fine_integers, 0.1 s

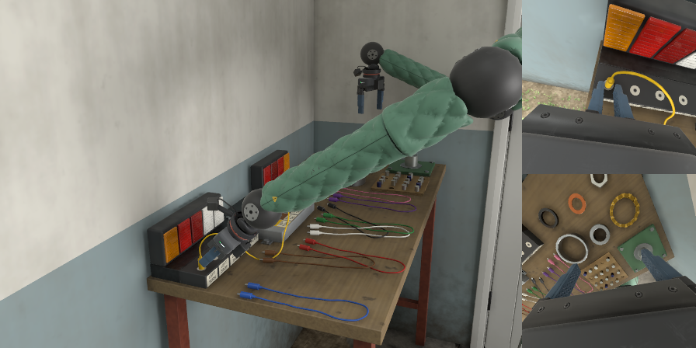R 888 6 255, 0 0 -100, 0 -100 0, 110. L 617 1009 65, 66 27 -71, 38 -92 1, 18. Camera -273 1626 604, 71 -64 -30, -67 -74 -3
88777,586,25511,31384,-2,-36,11000,61703,100870,6506,-27238,-5464,-11319,1757

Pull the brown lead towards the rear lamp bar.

88659,509,25599,31401,-9,-14,11000,59679,100076,10571,-27339,-5090,-11129,1757
